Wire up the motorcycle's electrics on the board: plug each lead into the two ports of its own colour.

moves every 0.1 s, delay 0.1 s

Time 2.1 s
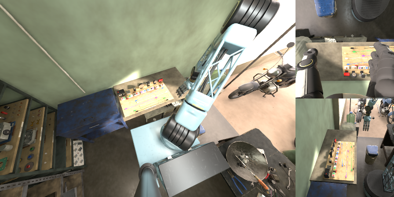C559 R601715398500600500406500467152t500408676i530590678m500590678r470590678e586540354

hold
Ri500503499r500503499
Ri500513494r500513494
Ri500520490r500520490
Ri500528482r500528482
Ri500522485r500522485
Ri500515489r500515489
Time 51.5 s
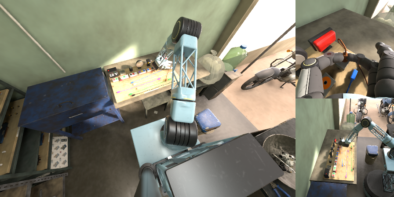C559 R557698492550549571583495445006t500485656i530595677m500514659r470595676e548566387

Rt500499500
Rt500499500
Rt500497500m500502500
hold
Rt500497500m500502500
Rt500499500
R500499500
R499497499
R498494498t500499500i500507497m500501500r500507497
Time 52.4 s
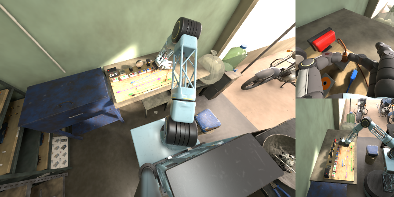C559 R557699492550549571583495445014t500481656i530595677m500518660r470595676e548566387

R497488496t500498501i500517491r500517491
R495484493i500519489m500502500r500520488
R487482489499500502500t500497501i500516490m500502500r500520486
R478483484497501503500t500498501i500513491
R468486479495502506500t500498501i500511491r500510492
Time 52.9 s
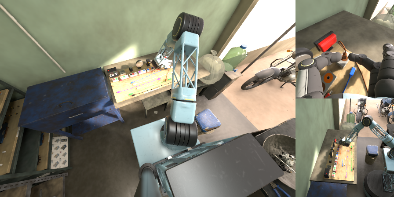C559 R554692488550550571583496445017t500479657i530613667m500520660r470614665e547560383

R458491476494503509500i500506495
R452494474492504512500i500505496
R449497472491504513500i500505496
R449498471491504512500i500503497r500501499e494487491
R448499471491504511500
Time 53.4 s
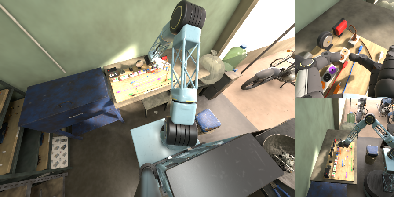C559 R531687475543565562580504440020t500477658i530623659m500521660r470624658e541549376

R448499472491505511500
R447500472492505511500
R447500472492504510500
R448500471492504509500
R448500471492504509500e493502501
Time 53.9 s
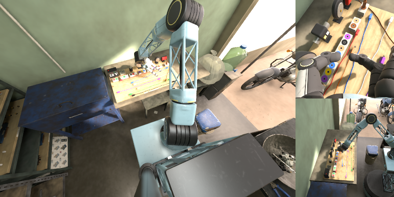C559 R503688459533581548574510433020t500477658i530625657m500521660r470625657e535545373

R448501472492504509500e494504503
R449501472492505509500e492506504
R448501471492505508500
R448501471491504508500
R448501472491505509500
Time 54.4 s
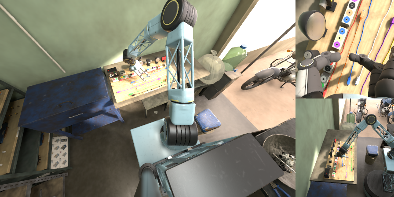C559 R474688444523591534566511425020t500477658i530625657m500521660r470625657e530546374

R450501472491505509500
R449501472491505509500
R448502472490506509500
R449502473489506509500
R449502472489506509500
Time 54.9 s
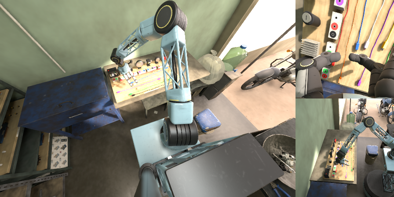C559 R446688428511598517556508418020t500477658i530625657m500521660r470625657e523552378

R450502473488507509500
R455502475489506508500
R462502479492504507500
R473501485495502505500
R484501491497501502500
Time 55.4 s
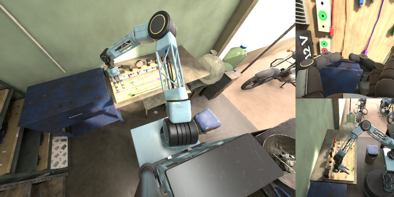C559 R420689413497600498546499411020t500477658i530625657m500521660r470625657e516562383

R492500496
hold
R501500500500500501500
hold
hold
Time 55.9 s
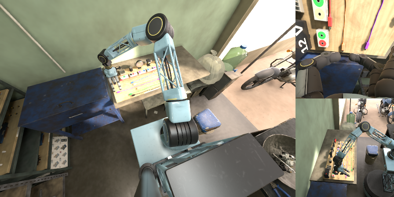C559 R415689411495600495545498411020t500477658i530625657m500521660r470625657e515564384

R499501500501498499500t500499500m500501500
R499503500502495497500t500498500m500502500
R498507499503491494500
R496511499505487492500t500499500
R496517499506484491500
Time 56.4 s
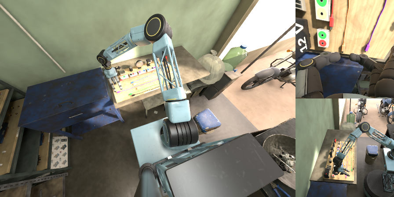C559 R415691411500600497552498414023t500476658i530625657m500522660r470625657e511565384

R496520499506484490500
R497520499505487491500
R498520499504491494500
R499517500502495497500
R500512500501498499500
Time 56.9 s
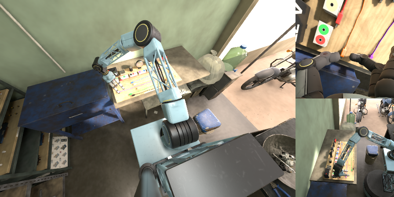C559 R414701411515599508571495430023t500476658i530625657m500522660r470625657e498570383

R500507500
R500504500
R500502500
hold
hold
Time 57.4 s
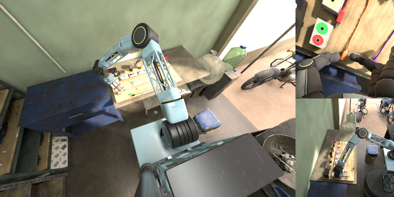C559 R413705411515598509573495431023t500476658i530625657m500522660r470625657e496572383

hold
Rt500504500m500497500
Rt500505500m500495500
Rt500505500
Rt500504500m500495500
Rt500503500m500495500
Rt500503500m500495500
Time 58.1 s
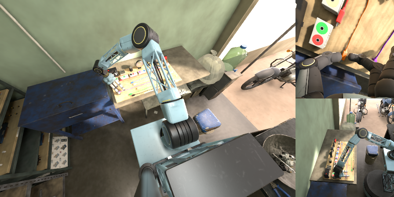C559 R413705411515598509573495431014t500481658i530625657m500518660r470625657e496572383

Rt500503500m500495500
Rt500504500m500495500
Rt500500499m500498499
Rt500503497i500495504m500494496r500495504
Rt500505496i500493506m500490493r500493506
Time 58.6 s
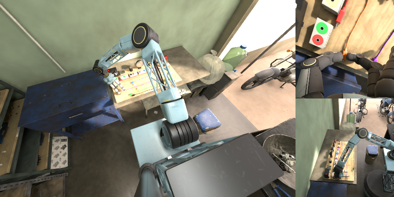C559 R413705411515598509572495431007t500483659i530625657m500513661r470625657e496572383

Ri500493506m500490494r500493506
R501499500499501501500t500507497i500492506m500490495r500492506
R501496500498502502500i500492506r500492506
R502494499496503504500i500492506r500492506
R502493498493506507500i500492505m500489495r500492505
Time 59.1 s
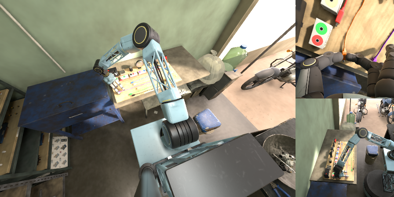C559 R413705411514599507571495430005t500484658i530614665m500512659r470614665e497572384

R503494497491508510500i500492505r500492505
R504496498490509511500i500492505r500492505
R504498498490509512500t500507496i500492505r500492505
R503499498491509513500i500492504r500493504
R503500498491509513500
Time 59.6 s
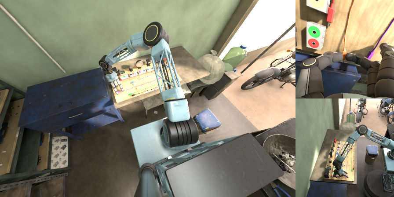C559 R414702409497600492562495421005t500484658i530603673m500511660r470603673e513574389

R504500498491510513500
R504501498492509513500i500497501
R504503497493508512500
R503506496495506510500
R502508496497504507500
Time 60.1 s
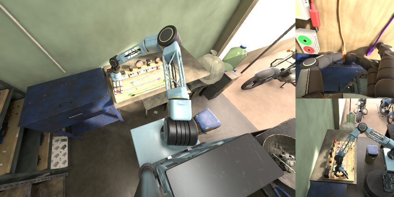C559 R415702408472594480548496413005t500484658i530597675m500511660r470598675e532581394

R501510496499503504500
hold
hold
hold
hold
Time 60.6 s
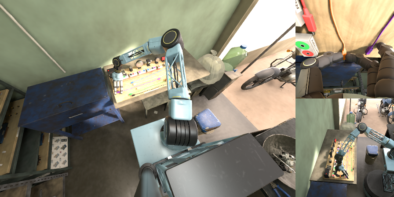C559 R416703407468592476546493412005t500484658i530597675m500511660r470598675e536585395

R500500500500500500500
hold
hold
hold
hold
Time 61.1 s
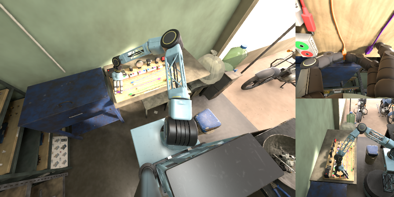C559 R416703407469592475546491412005t500484658i530595676m500511660r470598675e536585396

hold
hold
R500500500500500500500
hold
hold
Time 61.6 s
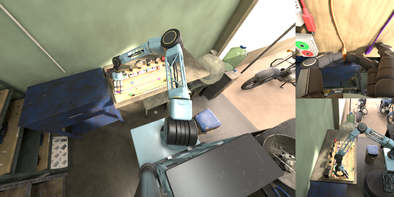C559 R416703407469592475546492412005t500484658i530595676m500511660r470598675e536585395

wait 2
Rt500504498m500494497
Rt500499500m500499500
Rm500501500
hold
Rt500498500m500502500
Rt500498500m500502500
